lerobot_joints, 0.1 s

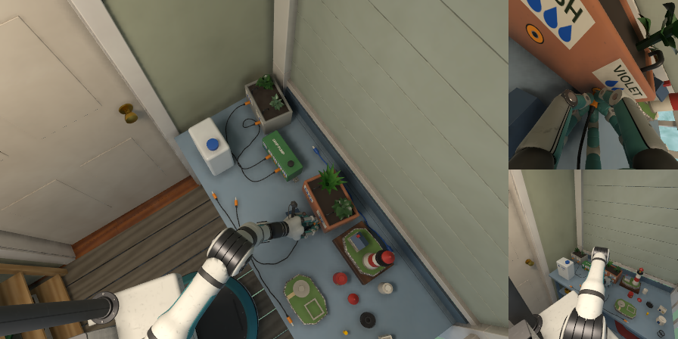R joints -34 77 90 -134 48 -101, 676 258 48, 85 -7 -53, -9 -100 -1, 10, tips 0 -12 147, 15 -5 147, 8 11 147, -8 11 147, -13 -4 147. Torso joints 874. Base. Camera 418 92 1474, 7 32 -95, 95 -32 -4
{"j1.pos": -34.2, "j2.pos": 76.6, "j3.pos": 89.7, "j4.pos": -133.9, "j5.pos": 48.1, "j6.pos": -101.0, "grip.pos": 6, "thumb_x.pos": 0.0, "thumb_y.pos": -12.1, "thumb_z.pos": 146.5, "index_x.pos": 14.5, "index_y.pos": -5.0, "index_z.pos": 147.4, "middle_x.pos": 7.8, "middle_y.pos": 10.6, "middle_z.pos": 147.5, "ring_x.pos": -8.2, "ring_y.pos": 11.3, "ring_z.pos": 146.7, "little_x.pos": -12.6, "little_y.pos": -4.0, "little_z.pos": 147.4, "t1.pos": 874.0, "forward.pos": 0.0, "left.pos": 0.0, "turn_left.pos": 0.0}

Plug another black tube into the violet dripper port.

{"j1.pos": -34.2, "j2.pos": 76.6, "j3.pos": 89.6, "j4.pos": -133.9, "j5.pos": 48.0, "j6.pos": -101.1, "grip.pos": 7, "thumb_x.pos": 0.0, "thumb_y.pos": 8.3, "thumb_z.pos": 132.6, "index_x.pos": -15.3, "index_y.pos": 5.1, "index_z.pos": 124.4, "middle_x.pos": -11.0, "middle_y.pos": -14.9, "middle_z.pos": 123.7, "ring_x.pos": 9.5, "ring_y.pos": -13.1, "ring_z.pos": 124.9, "little_x.pos": 17.9, "little_y.pos": 6.0, "little_z.pos": 123.9, "t1.pos": 874.0, "forward.pos": 0.1, "left.pos": 0.0, "turn_left.pos": 0.0}
